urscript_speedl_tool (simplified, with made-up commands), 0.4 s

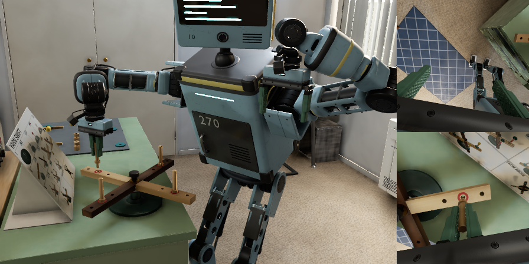R -339 488 1242, -1 100 0, -89 -1 45, 11. L 227 275 1001, -1 100 0, -78 -1 63, 110. Base. Camera 643, 0 31 95, 100 -1 0

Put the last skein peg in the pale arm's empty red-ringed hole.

right: speedl(in_tool([0.000, -0.002, 0.029, 0.00, 0.00, 0.00]), a=5)
right: rq_move(255)
left: speedl(in_tool([0.000, 0.000, 0.000, 0.00, 0.00, 0.00]), a=5)
left: rq_move(0)
set_base([0.000, 0.000, 0.000])
